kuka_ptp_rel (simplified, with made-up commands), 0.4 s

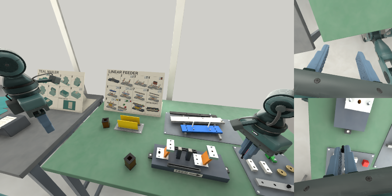R joints 105 61 -105 113 -83 86 -62, 414 -270 146, -1 0 -100, 92 38 -1, 8. L joints 120 89 -98 118 100 -108 5, 327 413 235, 1 0 -100, -43 -90 0, 58. Torso joints 380. Base. Head 11 31. Camera 117 18 512, 84 17 -52, 20 -98 0

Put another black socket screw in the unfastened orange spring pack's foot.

R: PTP_REL {A1 -0.16, A2 -9.30, A3 3.18, A4 -1.74, A5 2.55, A6 1.01, A7 -20.52}
R: GRIP(0.0)
L: PTP_REL {A1 -0.04, A2 0.03, A3 -0.04, A4 0.04, A5 -0.04, A6 0.07, A7 0.00}
